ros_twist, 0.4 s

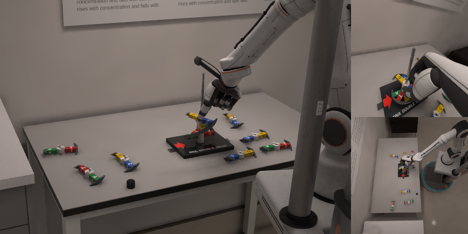R 590 248 129, 21 37 -90, 88 -48 1, 19, tips 22 37 176, 22 92 178, 10 63 90, -15 61 81, -32 59 73. Camera -1015 623 794, 91 -16 -38, -16 -99 3

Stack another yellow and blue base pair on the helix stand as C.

twist: {linear: {x: -0.005, y: -0.091, z: 0.107}, angular: {x: 0.00, y: 0.01, z: -0.21}}
gripper: {position: 0.041}
thumb: {thumb_x: 0.000, thumb_y: -0.024, thumb_z: 0.000}
index: {index_x: 0.001, index_y: 0.029, index_z: 0.000}
middle: {middle_x: -0.003, middle_y: 0.000, middle_z: 0.027}
ring: {ring_x: 0.000, ring_y: -0.008, ring_z: 0.022}
little: {little_x: 0.003, little_y: -0.007, little_z: 0.022}
